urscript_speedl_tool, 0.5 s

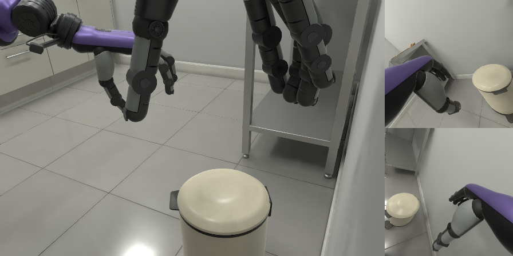R 21 152 366, -1 100 0, 96 0 29, 168, tips 26 -18 216, 37 182 218, 7 183 219, -22 184 213, -49 181 180. L -148 340 815, 32 95 5, -93 32 -20, 110, tips 26 -15 218, 37 -149 219, 7 -153 219, -22 -153 213, -48 -163 189. Camera 932, -2 48 87, 100 5 0

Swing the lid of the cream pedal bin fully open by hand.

speedl(in_tool([0.000, 0.000, 0.000, 0.00, 0.00, 0.00]), a=5) # right
rq_move(0) # right
set_thumb([0.000, 0.000, 0.000]) # right
set_index([0.000, 0.000, 0.000]) # right
set_middle([0.000, 0.000, 0.000]) # right
set_ring([0.000, 0.000, 0.000]) # right
set_little([0.000, 0.000, 0.000]) # right
speedl(in_tool([0.135, 0.075, 0.163, 0.52, 0.06, 0.12]), a=5) # left
rq_move(119) # left
set_thumb([0.000, -0.012, 0.000]) # left
set_index([0.000, 0.009, 0.000]) # left
set_middle([0.000, 0.016, 0.000]) # left
set_ring([0.000, 0.016, 0.000]) # left
set_little([0.000, 0.030, 0.002]) # left
